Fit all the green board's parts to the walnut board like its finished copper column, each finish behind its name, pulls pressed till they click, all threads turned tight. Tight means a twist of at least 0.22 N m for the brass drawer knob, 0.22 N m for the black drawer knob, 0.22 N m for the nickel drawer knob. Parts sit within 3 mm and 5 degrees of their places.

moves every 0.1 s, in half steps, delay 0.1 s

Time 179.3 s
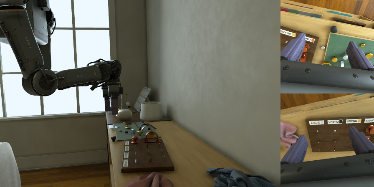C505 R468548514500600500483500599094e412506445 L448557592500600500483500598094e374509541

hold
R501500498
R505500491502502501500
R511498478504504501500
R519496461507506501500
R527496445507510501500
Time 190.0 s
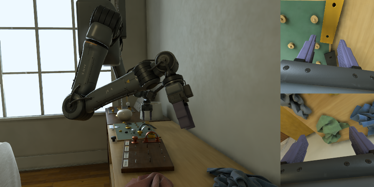C505 R536543412524590463535527590094e443530452 L514602710500600500600500500050e471516642

L503524500
L502526501
L500524503
L499522502
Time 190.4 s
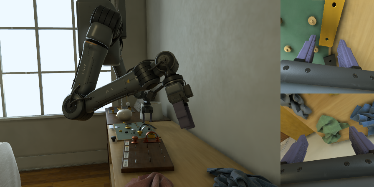C505 R536543412524590463535527590094e442530452 L514607711500600500600500500050e473513644

L498520499
hold
hold
L500502500500502500460
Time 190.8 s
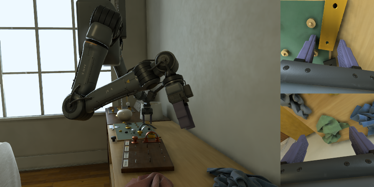C505 R536543412524590463535527590094e442530452 L514610711500600500600500500050e474513645

L500502500500502500460
L500502500500500500460
hold
L503502500500500497462
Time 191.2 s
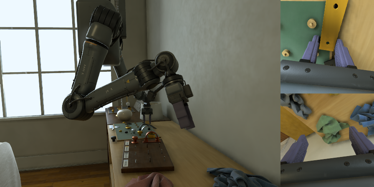C505 R536543412524590463535527590094e442530452 L514610711499600500600501500034e474512645

hold
hold
hold
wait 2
L501484498
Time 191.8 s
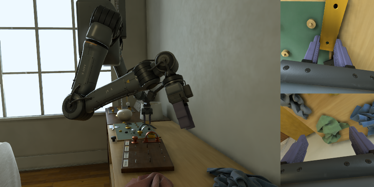C505 R536543412524590463535527590094e442530452 L514610711500600500600500500034e474512645

L502464494e481524479
L508444478500494500500
L513436453500486500500
L521452424499478502500
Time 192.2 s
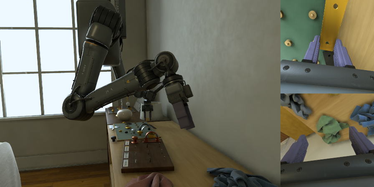C505 R536543412524590463535527590094e443531452 L516598705501600501600499505034e470521636

L529476399499470502500
L535488386499466502500
L533490385499466502500
L535490386500466500500
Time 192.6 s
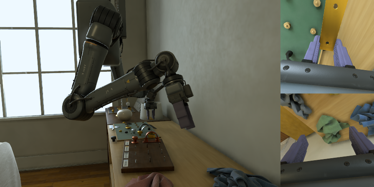C505 R536542412524590463535528590094e443531452 L523594682500600500596500529034e471531614

L535490386500466500500
L532490386499468502500
L529490386500468500500
L525490385498468499500
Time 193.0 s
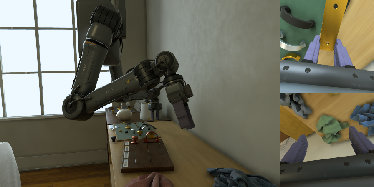C505 R536543412524590463535527590094e443531452 L530592656500600501585499552034e468535595

L517490385498466499500
L516490383500466500500
L512490385499468502500
L506490386499468502500
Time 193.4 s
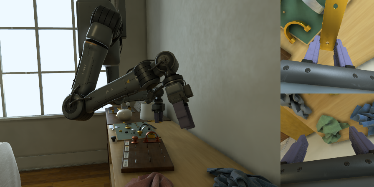C505 R536543412524590463535527590094e443531452 L533590630500600501569500573034e459536582

L503488383500466500500
L499490382500466500500
L495490384498466499500
L490490386498468499500
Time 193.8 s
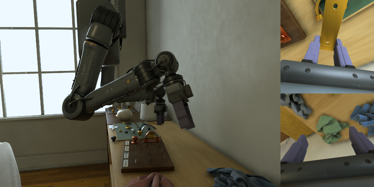C505 R536543412524590463535527590094e443531452 L533587604500600501547499588034e447535580

L488490386500468500500
L485490386499468502500
L485490386499468502500
L483490385500468500500
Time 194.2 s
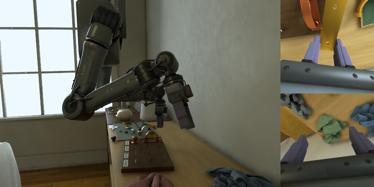C505 R536543412524590463535527590094e443531452 L530585578500600500523500597034e440534586

L484494388500468500500
L485512399499468502500
L487532412499470502500
L492550441500482500500
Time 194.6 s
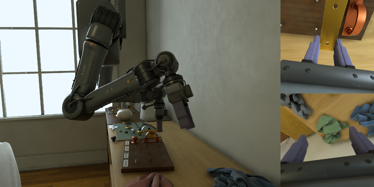C505 R536543412524590463535527590094e443531452 L526587555499600500499500600034e444535593

L497558472
L501548493
L501532498
L502518501
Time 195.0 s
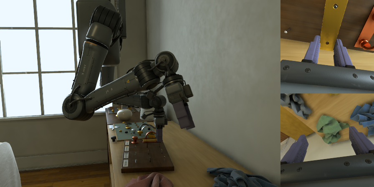C505 R536543412524590463535527590094e443531452 L525597550500600500496500600034e447535595

hold
hold
hold
hold
L502504501
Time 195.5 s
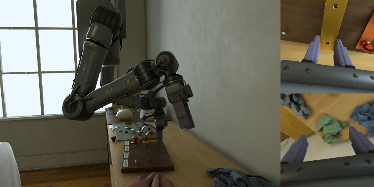C505 R536543412524590463535527590094e443531452 L526598551500600500496500600034e447535595

L503508503
L502510501
L500510500
L500510500
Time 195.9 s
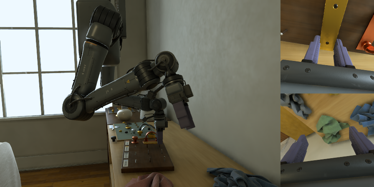C505 R536543412524590463535527590094e443531452 L526600551500600500496500600034e448535595

L502510501
L500512500
L500510500
L500510500
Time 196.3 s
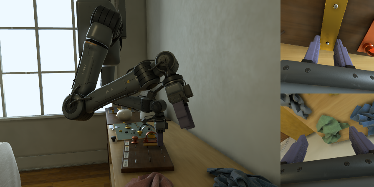C505 R536543412524590463535527590094e443531452 L526603551500600500497500600034e448535595

L500510500
L500510500
L500510500
L500510500
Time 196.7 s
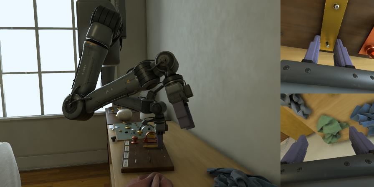C505 R536543412524590463535527590094e443531452 L526605551500600500497500600034e449535595

L500510500
hold
hold
L500500500500500500500
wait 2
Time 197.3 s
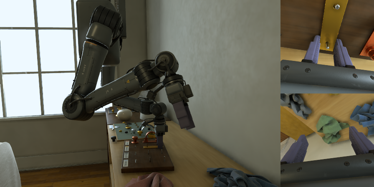C505 R536543412524590463535527590094e443531452 L526606551500600500497500600034e449535595

hold
R500500500 L500500500500500500513
hold
hold
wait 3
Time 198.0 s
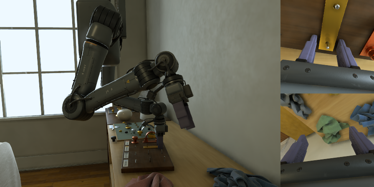C505 R536543412524590463535527590094e443531452 L526606551500600500497500600047e449535595

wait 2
L500484500
L500464503
L501438514
L506422531500496500500
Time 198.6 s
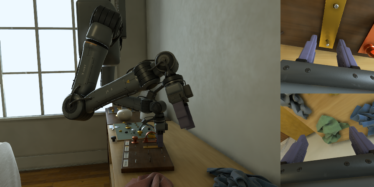C505 R536543412524590463535527590094e443531452 L526600552500600500497500600047e446535595

L510432560499480504500
L514452587499462507496
L516476604501454508500
L518494613501454508500
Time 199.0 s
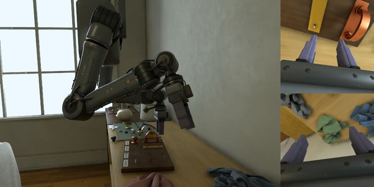C505 R536543412524590463535527590094e443531452 L529587567497600499477500597047e442535589

L518504616502456510500
L517506615504458508500
L515506616504458508500
L514506615504456508500
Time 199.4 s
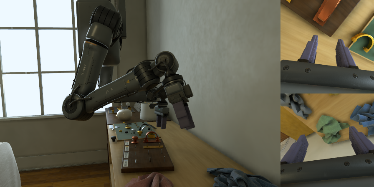C505 R536543412524590463535527590094e443531452 L532588592491600498446497584043e448535586

L511506615505456507500
L506506619506456508500
L500504619505456509500
L497504617506458508500
